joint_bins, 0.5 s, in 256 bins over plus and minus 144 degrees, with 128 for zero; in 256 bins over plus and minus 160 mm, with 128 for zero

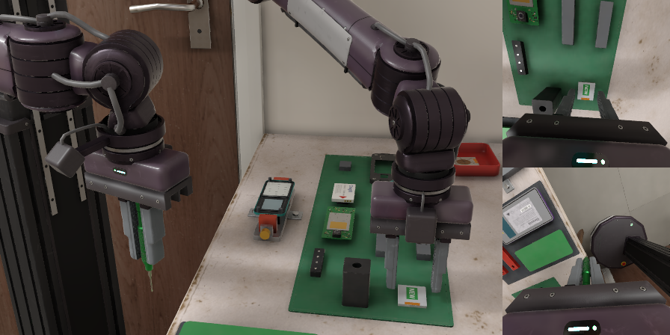R joints -26 7 -13 114 -16 -87 -65, 302 -147 108, 0 0 -100, -99 -11 0, 13. L joints 26 -2 -22 48 -23 -71 -21, 525 78 28, -1 0 -100, 89 45 0, 42. Torso joints 889. Base. Camera 789 -557 496, -57 70 -42, 79 61 -4

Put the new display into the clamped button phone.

128 128 128 128 128 128 128 1 129 128 127 124 129 131 127 70 128 128 128 128
